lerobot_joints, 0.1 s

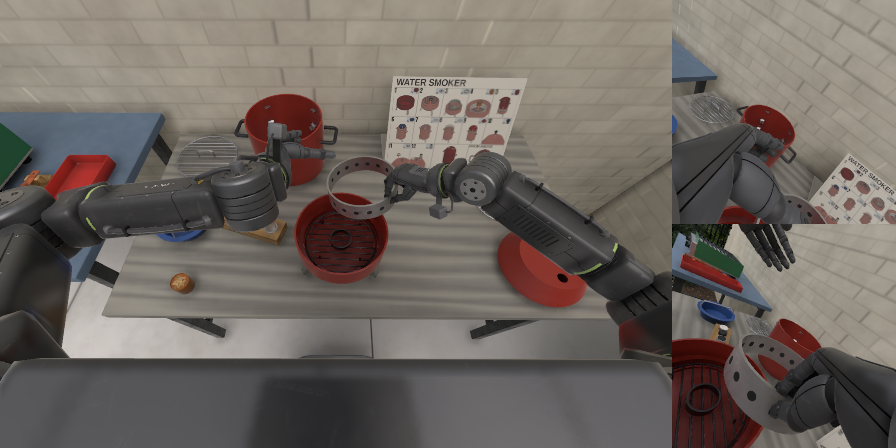R joints 31 51 -45 115 62 -47 6, 483 -124 264, 5 26 -96, 73 65 21, 0, tips 12 33 104, 20 42 105, 5 44 104, -9 35 47, -18 34 43. L joints 63 44 -79 136 7 -81 164, 497 43 406, 56 -74 -37, -72 -66 22, 81, tips 13 10 103, 18 -89 104, 3 -89 105, -11 -90 102, -24 -88 86. Torso joints 800. Base. Head 0 59. Camera 122 0 754, 51 0 -86, 0 -100 0
{"right_j1.pos": 30.8, "right_j2.pos": 51.4, "right_j3.pos": -44.7, "right_j4.pos": 114.8, "right_j5.pos": 61.9, "right_j6.pos": -47.4, "right_j7.pos": 5.8, "right_grip.pos": 0, "right_thumb_x.pos": 11.8, "right_thumb_y.pos": 33.1, "right_thumb_z.pos": 103.9, "right_index_x.pos": 19.9, "right_index_y.pos": 42.4, "right_index_z.pos": 105.4, "right_middle_x.pos": 5.3, "right_middle_y.pos": 44.0, "right_middle_z.pos": 104.2, "right_ring_x.pos": -8.7, "right_ring_y.pos": 35.2, "right_ring_z.pos": 47.3, "right_little_x.pos": -18.1, "right_little_y.pos": 34.4, "right_little_z.pos": 42.9, "left_j1.pos": 62.5, "left_j2.pos": 43.6, "left_j3.pos": -79.1, "left_j4.pos": 135.7, "left_j5.pos": 7.2, "left_j6.pos": -81.2, "left_j7.pos": 163.6, "left_grip.pos": 100, "left_thumb_x.pos": 12.6, "left_thumb_y.pos": 10.3, "left_thumb_z.pos": 103.3, "left_index_x.pos": 17.8, "left_index_y.pos": -89.0, "left_index_z.pos": 104.3, "left_middle_x.pos": 3.3, "left_middle_y.pos": -89.5, "left_middle_z.pos": 105.3, "left_ring_x.pos": -10.6, "left_ring_y.pos": -90.1, "left_ring_z.pos": 102.1, "left_little_x.pos": -23.7, "left_little_y.pos": -87.9, "left_little_z.pos": 85.7, "t1.pos": 799.6, "forward.pos": 0.0, "left.pos": 0.0, "turn_left.pos": 0.0, "pan.pos": 0.1, "tilt.pos": 59.0}

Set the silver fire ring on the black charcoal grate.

{"right_j1.pos": 33.5, "right_j2.pos": 50.2, "right_j3.pos": -47.8, "right_j4.pos": 117.3, "right_j5.pos": 69.9, "right_j6.pos": -51.3, "right_j7.pos": -2.6, "right_grip.pos": 0, "right_thumb_x.pos": 20.6, "right_thumb_y.pos": 76.4, "right_thumb_z.pos": 70.2, "right_index_x.pos": 12.6, "right_index_y.pos": 19.0, "right_index_z.pos": 91.4, "right_middle_x.pos": 3.3, "right_middle_y.pos": 22.1, "right_middle_z.pos": 87.3, "right_ring_x.pos": -8.9, "right_ring_y.pos": 35.1, "right_ring_z.pos": 47.2, "right_little_x.pos": -18.0, "right_little_y.pos": 35.2, "right_little_z.pos": 43.0, "left_j1.pos": 62.5, "left_j2.pos": 43.6, "left_j3.pos": -79.1, "left_j4.pos": 135.7, "left_j5.pos": 7.2, "left_j6.pos": -81.2, "left_j7.pos": 163.6, "left_grip.pos": 100, "left_thumb_x.pos": 12.6, "left_thumb_y.pos": 10.3, "left_thumb_z.pos": 103.3, "left_index_x.pos": 17.8, "left_index_y.pos": -89.0, "left_index_z.pos": 104.3, "left_middle_x.pos": 3.3, "left_middle_y.pos": -89.5, "left_middle_z.pos": 105.3, "left_ring_x.pos": -10.6, "left_ring_y.pos": -90.1, "left_ring_z.pos": 102.1, "left_little_x.pos": -23.7, "left_little_y.pos": -87.9, "left_little_z.pos": 85.8, "t1.pos": 799.7, "forward.pos": 0.0, "left.pos": 0.0, "turn_left.pos": 0.0, "pan.pos": -0.1, "tilt.pos": 59.1}
